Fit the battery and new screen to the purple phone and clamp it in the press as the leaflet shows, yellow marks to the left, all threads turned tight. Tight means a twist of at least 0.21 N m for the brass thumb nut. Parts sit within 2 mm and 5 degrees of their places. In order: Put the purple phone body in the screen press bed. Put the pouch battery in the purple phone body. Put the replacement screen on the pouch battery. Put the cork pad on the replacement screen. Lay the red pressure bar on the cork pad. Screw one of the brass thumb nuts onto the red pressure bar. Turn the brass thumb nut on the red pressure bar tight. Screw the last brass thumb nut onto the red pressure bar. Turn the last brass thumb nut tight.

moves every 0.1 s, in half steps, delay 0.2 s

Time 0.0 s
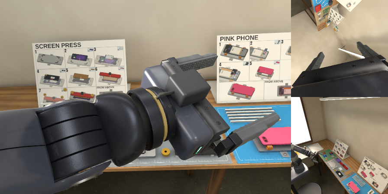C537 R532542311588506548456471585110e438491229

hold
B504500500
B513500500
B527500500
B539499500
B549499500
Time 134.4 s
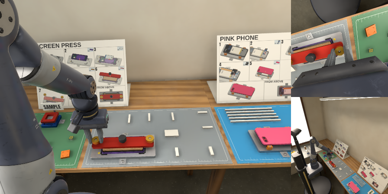C537 R450640374500600500400500495027e440517320

R500498500500394500500
R500500500500390502500
R502500500500392502500
R502500500500390500500
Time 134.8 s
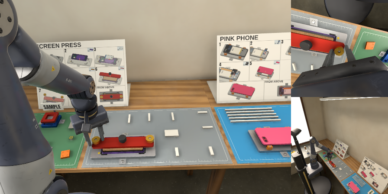C537 R449640373500600500419500442036e440517320

R500500500500390500500
R500500500498388500500
R500498500498390500500
R500498500500390502500
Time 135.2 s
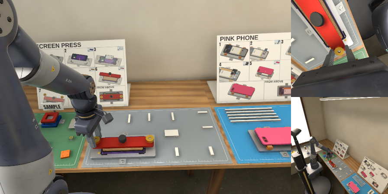C537 R449640373500600500487500401036e440517320

R502500500500392502500
R502500500500392500500
R500500500500392500500
R500500500498390500500
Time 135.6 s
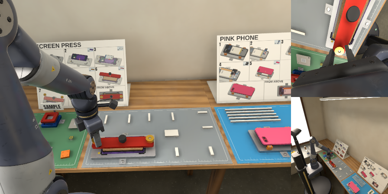C537 R450640373500600500565500424036e440517320

R500500500498390500500
R500500500500388500500
R500500498500390502500
R500498498498390502500
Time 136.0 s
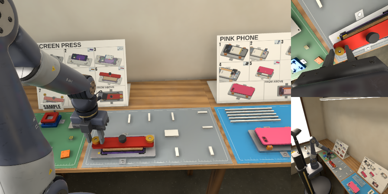C537 R449640373500600500600500495036e440517320

R502498500500390500500
R502500500500392500500
R500500500500390500500
R500500500500388500500
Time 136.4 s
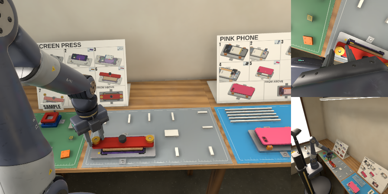C537 R449640373500600500578500563036e440517320

R500500500500388500500
R500500500498390500500
R500498500498392500500
R502498500500390502497
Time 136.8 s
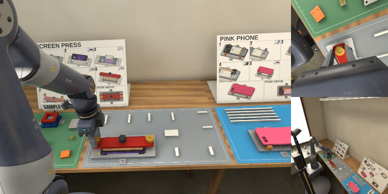C537 R449640373500600500506500600036e440517320

R502500500500390502500
R500500500500398500500
R500500500500432500500
R500500500500480500493
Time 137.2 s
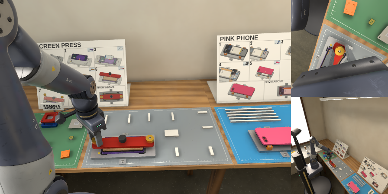C537 R450640373500600500431500572036e440517320

R500500500500538500500
R500500500500588500493
R500500500500610500500
R500500500502612500500
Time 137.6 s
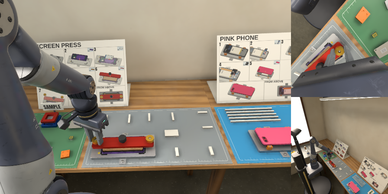C537 R450640373500600500410500543029e440517320

R500500500502612500500
R500500500500612500500
R500500498500610500500
R500500498500612500500
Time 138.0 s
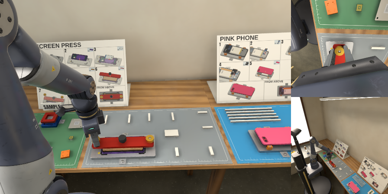C537 R450640373500600500478500598029e440517320

R500500498500612500500
R500500498500612500500
R500500498500612498500
R500500498500610498500
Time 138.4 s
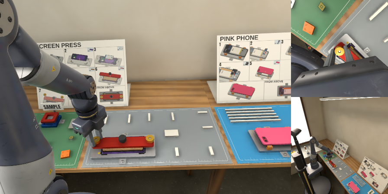C537 R450640374500600500557500582029e440517320

R500500498500614500500
R500500498500610500500
R500500498500612500500
R500500498500610500500
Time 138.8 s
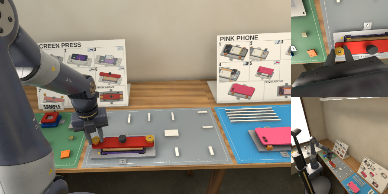C537 R450640374500600500599500512029e440517320

R500500498500612500500
R500500498500612500500
R500500498500612498500
R500500498500612498500
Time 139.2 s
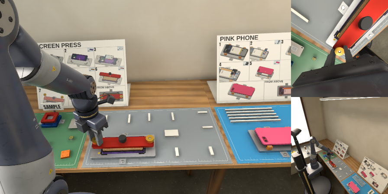C537 R450640374500600500576500434029e440517320

R500500498500610500500
R500500498500610500500
R500500498500612500500
R500500498500612498500
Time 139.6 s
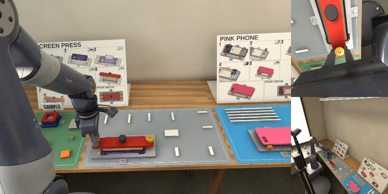C537 R450641373500600500502500400029e440517320

R500500498500612498500
R500500500502612500500
R500500500502612500500
R500500500500604498500
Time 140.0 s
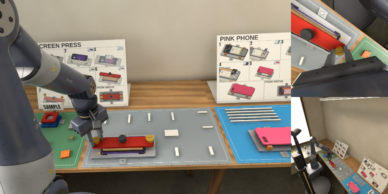C537 R450641373500600500427500432029e440517320

R500500500500566498500
hold
hold
R500500500500500500500
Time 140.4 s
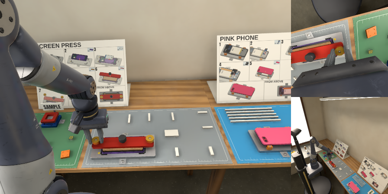C537 R450641373500600500400500492029e440517320

R500500500500500500510
R500500498500496500507
R500500498500486500500
R500498500500450500500
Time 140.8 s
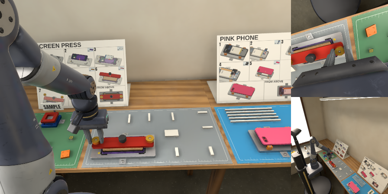C537 R450641373500600500400500496035e440517320

R500498500500412500500
R500500500500392502500
R502500500500390502500
R502500500500392500500
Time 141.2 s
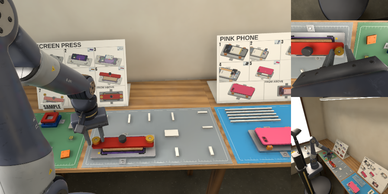C537 R449641373500600500405500470036e440517320

R500500500500390500500
R500500500498390500500
R500498500498390500500
R500498500500390502500
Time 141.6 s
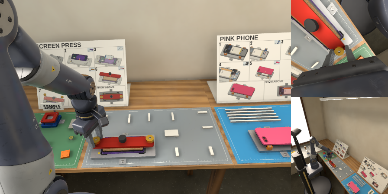C537 R449641373500600500467501406036e440517320

R500500500500390502500
R502500500500388500500
R500500500500390500500
R500500500498392500500
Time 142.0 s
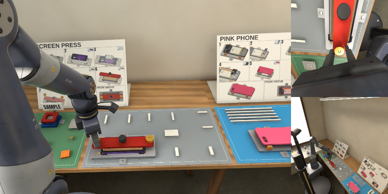C537 R449641373500600500547500412036e440517320

R500500500498390500500
R502500500500390500500
R502500498500390502500
R500498498498392502500
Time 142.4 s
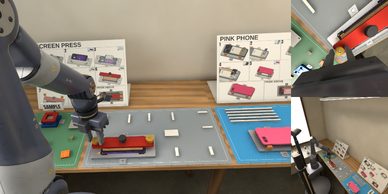C537 R449641374500600500597500475036e440517320

R500498500500392500500
R500500500500390500500
R500500500500388500500
R500500500500390500500
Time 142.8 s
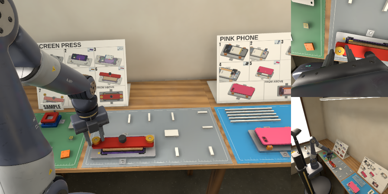C537 R449640373500600500584500554036e440517320

R500500500500390500500
R502500500500390500500
R502500500498390500500
R500500500498390500500
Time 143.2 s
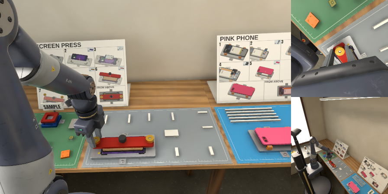C537 R449641373500600500517500599036e440517320

R500498500500390502497
R500498500500390502500
R500500498500396500493
R500500500500432500500
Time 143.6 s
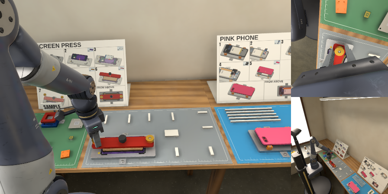C537 R449641373500600500439500579033e440517320

R500500500500478500493
R500500500500538500500
R500500500500584500500
R500500500500604500500
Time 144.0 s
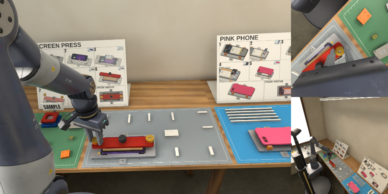C537 R449640373500600500408500540029e440517320

R500500500500610500500
R500500500502608500500
R502500500502608498500
R502500500500608498500
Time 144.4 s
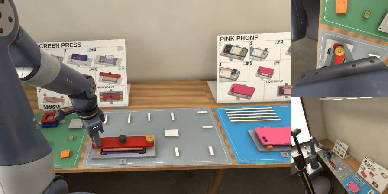C537 R449641373500600500456500590029e440517320

R502500498500608500500
R502500498500610500500
R502500498500608500500
R500500498500608500500
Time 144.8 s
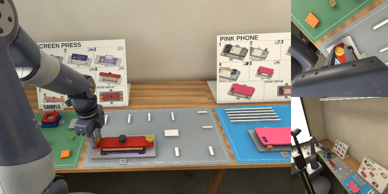C537 R449641374500600500535500594029e440517320

R500500498500610498500
R500500498500608498500
R500500498500608500500
R500500498500608500500
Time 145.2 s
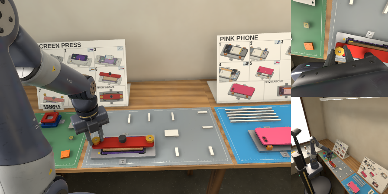C537 R449641374500600500592500538029e440517320

R500500498500608500504
R500500498500608500504
R500500498500602498500
R500500500500564498500
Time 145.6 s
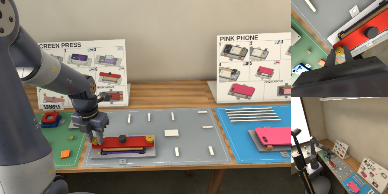C537 R450641373500600500592500460028e440517320

R502500500500524500504
hold
hold
hold
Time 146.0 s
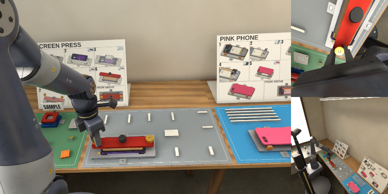C537 R449641373500600500562500421029e440517320

hold
R500500500500544498500
R500500500502586498500
R500500500502600500504
R502498502500596500500
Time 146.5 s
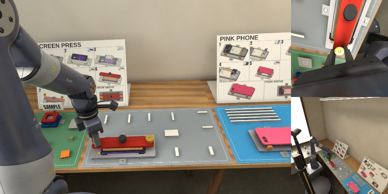C537 R449641373500600500542500409028e440517320

R502498500498564500500
R500500500500524500504
hold
R500500500500500500500
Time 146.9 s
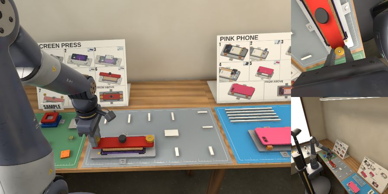C537 R449641373500600500490500401029e440517320

hold
hold
R500500500500500500504
hold
hold
R500500500500500500513
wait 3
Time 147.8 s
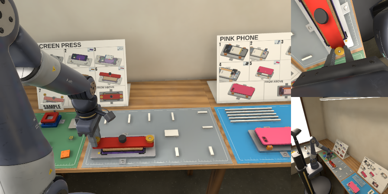C537 R449641374500600500488500401033e440517320

R500498500500476500500
R500496500500432500500
R500496500500400500500
R502496500500392500500
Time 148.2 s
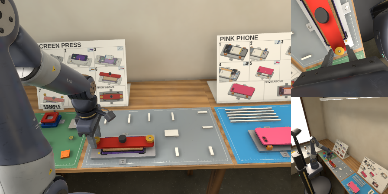C537 R449641374500600500495500400042e440517320

R506484499498414500500
R514460500498456500500
R536454501
R571466500
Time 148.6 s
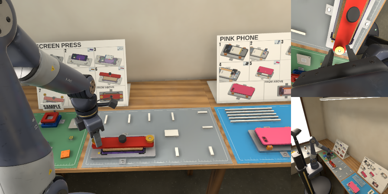C537 R450639374500600500561500421042e440517319

R593484498500500500500
R603494499
R603498501500500500500
R605500501
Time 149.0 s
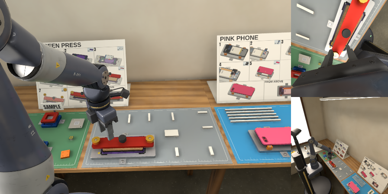C537 R463631373500600500566500425042e442516314

R603502501
R595506500
R577516501500498498500
R551532501
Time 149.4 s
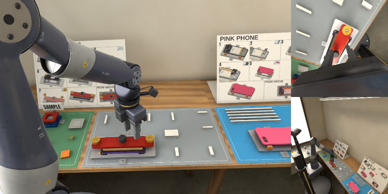C537 R486631374499600500566501425042e450518320

R528540500500500498494
R512538500
R502526500500500500500
hold
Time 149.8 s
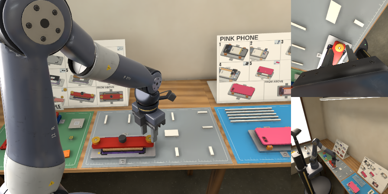C537 R498637374500600500567500425036e458521326

hold
hold
R500500500
hold
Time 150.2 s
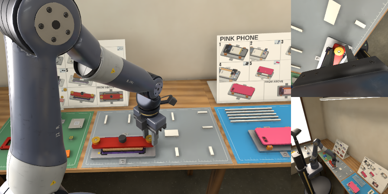C537 R498641374500600500567500425036e460522328

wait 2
R500500500500496500493
R500500500500502500500
R500498500500542500500
R500498498500584498493
R502500498500604498500
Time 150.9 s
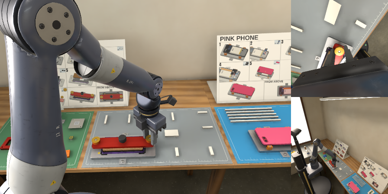C537 R498641374500600500567500425030e460522328

R502500498500610498500
R502500498500612498500
R502498498498602498500
R500498498498564500500
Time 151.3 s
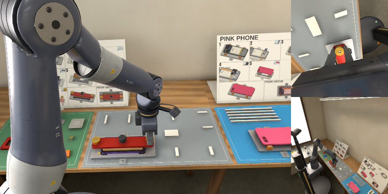C537 R498641374500600501492501400027e460522328

hold
hold
hold
hold
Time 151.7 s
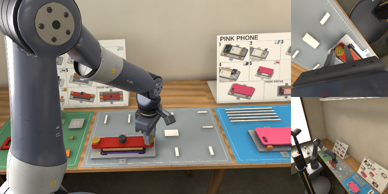C537 R498641374500600500455500410029e460522328

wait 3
R498498498500544500500
R497498496500588498500
R497500496500604498500
R497500496500598500500
R497500496498560500500
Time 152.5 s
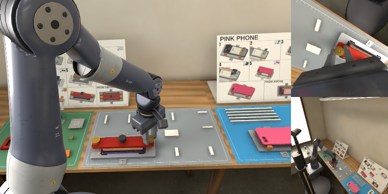C537 R498640374500600501430501429028e459522328

R498500498498524500500
hold
hold
R498500498500500500521
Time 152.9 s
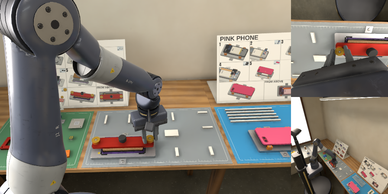C537 R498640373500600500405500469029e459522328

hold
hold
hold
R500496500500498500500
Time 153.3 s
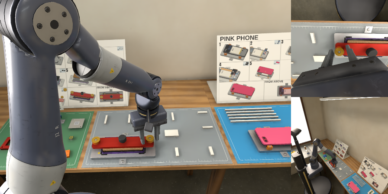C537 R498640373500600500405500469046e459522328

R500482500500490500500
R500464500500482500500
R500446498500476500500
R499432496500470502530
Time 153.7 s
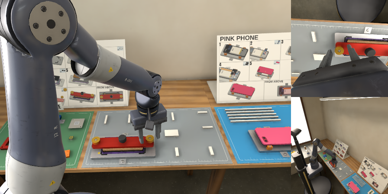C537 R498638373500600500407500464050e459521327

R501430490500468502500
R500430488500468500500
R500438484500472500500
R502452484500476500500
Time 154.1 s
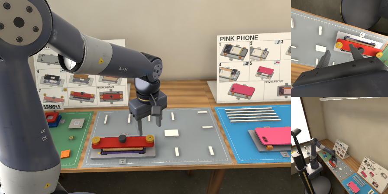C537 R498623372500600500417500444068e453518320

R502464484500482500500
R501478490498488500500
R499488496
hold
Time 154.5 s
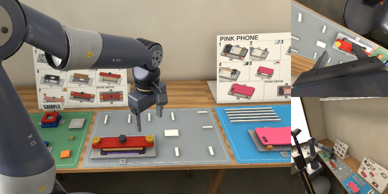C537 R498614368500600501427501432080e447516313

R500500498500500500500
hold
R500500500
hold
